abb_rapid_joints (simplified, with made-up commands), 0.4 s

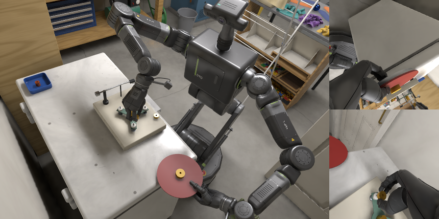R joints 126 36 -110 117 -105 65 -106, 481 -84 983, -1 -1 -100, 98 20 -1, 17, tips 15 28 124, 24 59 125, 6 61 125, -10 43 56, -22 42 51. L joints 57 62 -66 76 146 -71 81, 491 253 856, 4 -97 24, -1 24 97, 10, tips 15 -35 124, 24 -60 125, 6 -60 125, -10 -43 56, -22 -41 51. Torso joints 224. Base. Camera 914 362 1756, -54 -38 -75, -67 74 10
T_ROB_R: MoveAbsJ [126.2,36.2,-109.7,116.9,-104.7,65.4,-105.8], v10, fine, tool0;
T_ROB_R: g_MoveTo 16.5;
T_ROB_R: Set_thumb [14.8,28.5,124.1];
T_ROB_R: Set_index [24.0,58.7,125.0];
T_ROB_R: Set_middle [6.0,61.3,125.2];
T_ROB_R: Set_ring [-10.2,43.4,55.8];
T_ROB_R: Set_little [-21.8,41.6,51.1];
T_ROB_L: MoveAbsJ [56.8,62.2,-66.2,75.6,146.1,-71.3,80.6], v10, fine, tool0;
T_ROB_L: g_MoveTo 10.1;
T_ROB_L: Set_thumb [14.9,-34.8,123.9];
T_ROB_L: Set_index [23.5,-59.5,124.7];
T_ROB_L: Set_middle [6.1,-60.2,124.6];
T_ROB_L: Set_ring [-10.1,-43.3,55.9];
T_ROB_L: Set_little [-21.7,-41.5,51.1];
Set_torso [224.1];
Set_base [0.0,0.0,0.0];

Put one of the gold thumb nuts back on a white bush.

T_ROB_R: MoveAbsJ [122.6,42.8,-108.2,111.7,-92.1,50.9,-145.7], v80, fine, tool0;
T_ROB_R: g_MoveTo 1.8;
T_ROB_R: Set_thumb [15.1,38.9,121.3];
T_ROB_R: Set_index [22.5,53.2,123.6];
T_ROB_R: Set_middle [5.8,55.3,123.0];
T_ROB_R: Set_ring [-10.4,43.7,55.5];
T_ROB_R: Set_little [-21.4,41.6,51.2];
T_ROB_L: MoveAbsJ [56.5,62.2,-65.9,75.4,146.7,-71.4,80.1], v10, fine, tool0;
T_ROB_L: g_MoveTo 0.0;
T_ROB_L: Set_thumb [21.8,-80.8,95.9];
T_ROB_L: Set_index [17.9,-28.6,107.7];
T_ROB_L: Set_middle [4.0,-34.3,108.7];
T_ROB_L: Set_ring [-10.2,-43.6,55.6];
T_ROB_L: Set_little [-21.1,-40.7,51.7];
